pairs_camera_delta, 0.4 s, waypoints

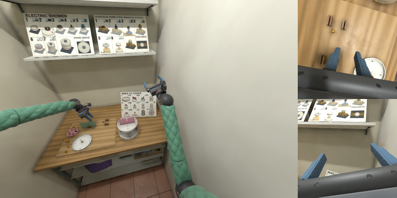R 21 -137 724, -41 -72 57, 90 -41 12, 110. L -564 189 972, 34 71 61, 22 57 -79, 36. Base. Camera 1714, 0 -81 -59

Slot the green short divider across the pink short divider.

R: position x=+0 y=+0 z=+0 rotation rx=-0.1 ry=+0.0 rz=+0.0 | L: position x=-67 y=+16 z=+19 rotation rx=+0.1 ry=-0.3 rz=+0.3 | base forward=+0 left=+0 turn_left=+0.0
